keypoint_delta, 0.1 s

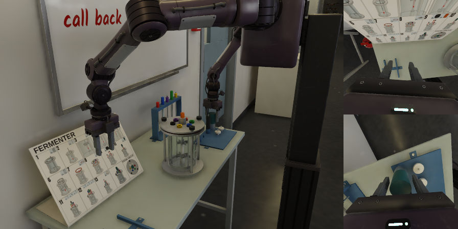R 239 613 1592, 0 100 0, 73 0 -69, 64. L -244 451 883, 0 100 0, 66 0 75, 44. Base. Camera 691, -1 34 94, 100 2 0

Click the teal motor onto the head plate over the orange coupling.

R500500500529500472471500527 L500500500 B500500500
